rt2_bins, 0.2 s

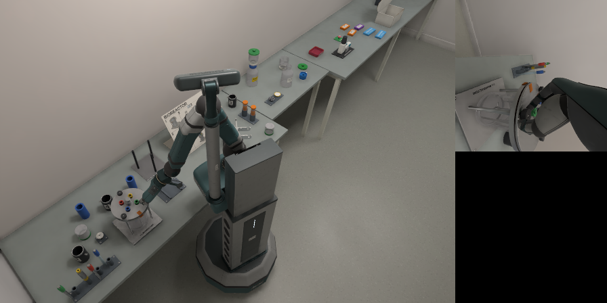R 125 457 204, 49 29 -82, -51 86 0, 10, tips 15 28 124, 16 63 126, 6 43 74. Base. Camera -773 521 1502, 56 -33 -76, -50 -87 0

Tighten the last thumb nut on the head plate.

0 129 129 128 120 141 115 255 130 151 117 133 107 115 127 128 126 128 128 128
